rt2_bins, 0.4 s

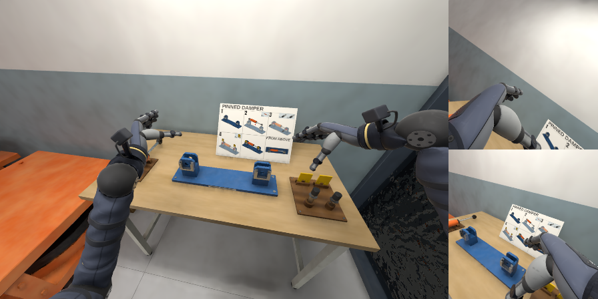R 501 -232 294, 12 50 -86, 98 9 19, 96, tips 15 -12 123, 21 106 124, 4 106 125, -13 107 122, -28 104 102. L 569 201 345, 82 -56 -12, -57 -76 -33, 96, tips 15 12 123, 21 -106 124, 4 -106 125, -13 -107 122, -28 -104 102. Head 1 37. Camera 137 2 568, 80 2 -60, 2 -100 0

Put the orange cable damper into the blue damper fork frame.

0 127 96 95 70 142 110 0 128 128 128 128 128 128 128 128 128 128 128 128 128 128 128 128 128 128 128 128 128 0 128 128 128 128 128 128 128 128 128 128 128 128 128 128 128 128 128
